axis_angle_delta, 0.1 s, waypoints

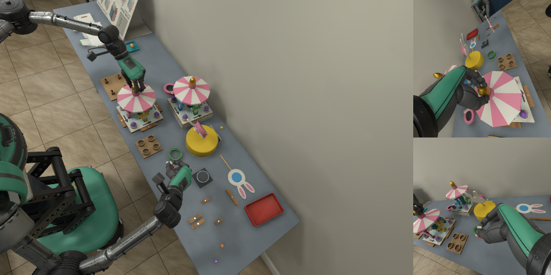R 519 -284 188, -2 80 -60, 100 2 -1, 0, tips 15 39 124, 16 55 125, 6 45 62, -10 42 56, -22 42 51. L 545 100 189, 0 2 -100, -36 93 2, 18, tips 16 -31 124, 24 -63 125, 6 -65 125, -10 -41 57, -22 -41 51. Base. Camera 374 -568 950, 36 36 -86, 84 -53 13

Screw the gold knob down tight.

right position: 0.1 0.0 0.0; rotation: 0.02 0.11 -0.99 0.5; thumb: 0.1 1.2 -0.4; index: 0.2 -1.0 -0.4; ring: 0.0 0.0 0.0; little: 0.1 -0.1 0.0
left position: 0.2 0.0 -0.1; rotation: -0.02 0.02 -1.00 25.1; gripper: 0.3; thumb: -0.2 -1.9 -0.7; index: -0.1 0.9 -0.3; middle: 0.0 0.9 -0.3; ring: 0.0 0.1 0.1; little: 0.0 0.0 -0.1
base: 0.0 0.0 0.0
